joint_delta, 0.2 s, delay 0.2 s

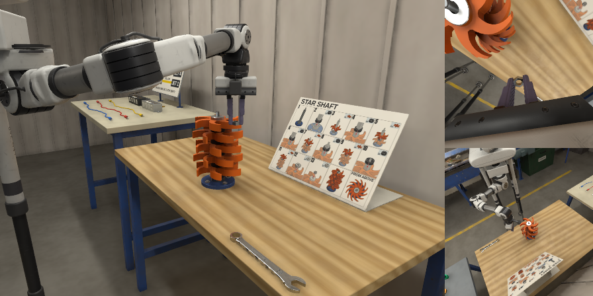R joints 52 100 -80 96 -80 98 -24, 760 -27 250, 1 0 -100, 94 -35 1, 18. Torso joints 628. Base. Camera 467 -912 446, 26 92 -29, 96 -28 0

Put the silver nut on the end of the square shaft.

R399540518483543518563482
